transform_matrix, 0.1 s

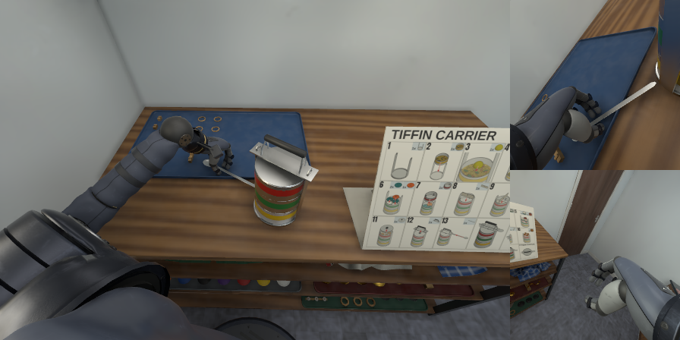R 208 -550 323, 35 -1 -94, 80 -52 30, 26, tips 15 26 124, 24 67 125, 6 67 125, -10 40 66, -21 39 59. L 472 362 21, -4 -5 -100, -100 9 4, 19, tips 15 -30 125, 24 -64 125, 6 -64 125, -10 -40 66, -21 -39 59. Head 30 49. Camera 118 39 542, 57 33 -75, 50 -87 0
right matrix: 0.494 0.797 0.349 0.208 0.852 -0.523 -0.013 -0.550 0.172 0.304 -0.937 0.323; gripper: 0.026; thumb: 0.015 0.026 0.124; index: 0.024 0.067 0.125; middle: 0.006 0.067 0.125; ring: -0.010 0.040 0.066; little: -0.021 0.039 0.059
left matrix: -0.085 -0.996 -0.041 0.472 -0.995 0.087 -0.048 0.362 0.052 0.036 -0.998 0.021; gripper: 0.019; thumb: 0.015 -0.030 0.125; index: 0.024 -0.064 0.125; middle: 0.006 -0.064 0.125; ring: -0.010 -0.040 0.066; little: -0.021 -0.039 0.059
head: 0.521 0.848

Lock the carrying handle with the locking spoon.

right matrix: 0.493 0.797 0.349 0.208 0.853 -0.522 -0.013 -0.550 0.172 0.304 -0.937 0.323; thumb: 0.015 0.025 0.124; index: 0.024 0.066 0.125; middle: 0.006 0.067 0.126
left matrix: -0.085 -0.995 -0.043 0.472 -0.995 0.087 -0.049 0.362 0.053 0.039 -0.998 0.020; gripper: 0.008; thumb: 0.015 -0.036 0.125; index: 0.024 -0.059 0.125; middle: 0.006 -0.059 0.125
